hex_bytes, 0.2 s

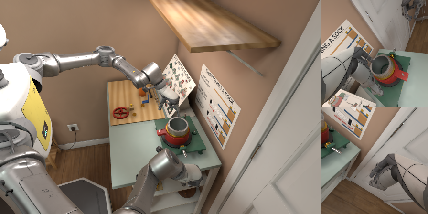R 136 735 377, 0 100 -1, 97 0 25, 7, tips 17 39 135, 26 62 136, 7 62 135, -10 43 72. L 72 679 737, 1 100 1, -92 0 39, 64, tips 10 4 135, 16 -106 136, 7 -47 80, -11 -44 71. Base. Camera 898, 3 66 75, 100 -4 0

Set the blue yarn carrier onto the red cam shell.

800800800800800800F0B8008008008008008008008008008008008008008008008008008004D67FE80C7FA8007EE7FD800800800800800800800800800
